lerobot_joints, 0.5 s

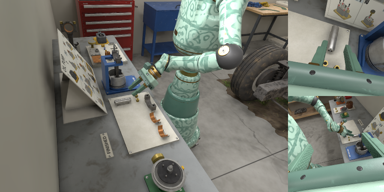R joints 59 42 -43 115 -84 79 -65, 365 -49 450, -17 90 -40, 98 21 6, 110. L joints 15 60 -62 111 3 -70 -59, 409 351 66, 75 21 -63, 32 -94 6, 37. Torso joints 514. Base. Camera 460 1061 612, -12 -77 -63, -99 9 8
{"right_j1.pos": 59.0, "right_j2.pos": 42.4, "right_j3.pos": -42.6, "right_j4.pos": 115.0, "right_j5.pos": -84.4, "right_j6.pos": 79.4, "right_j7.pos": -64.6, "right_grip.pos": 100, "left_j1.pos": 15.0, "left_j2.pos": 59.7, "left_j3.pos": -61.8, "left_j4.pos": 111.4, "left_j5.pos": 2.8, "left_j6.pos": -69.7, "left_j7.pos": -58.7, "left_grip.pos": 34, "t1.pos": 513.7, "forward.pos": 0.0, "left.pos": 0.0, "turn_left.pos": 0.0}

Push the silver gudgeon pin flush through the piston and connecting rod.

{"right_j1.pos": 59.0, "right_j2.pos": 42.4, "right_j3.pos": -42.6, "right_j4.pos": 115.0, "right_j5.pos": -84.4, "right_j6.pos": 79.4, "right_j7.pos": -64.7, "right_grip.pos": 100, "left_j1.pos": 16.2, "left_j2.pos": 60.2, "left_j3.pos": -63.1, "left_j4.pos": 111.1, "left_j5.pos": 4.0, "left_j6.pos": -69.8, "left_j7.pos": -63.0, "left_grip.pos": 34, "t1.pos": 513.7, "forward.pos": 0.0, "left.pos": -0.1, "turn_left.pos": 0.0}
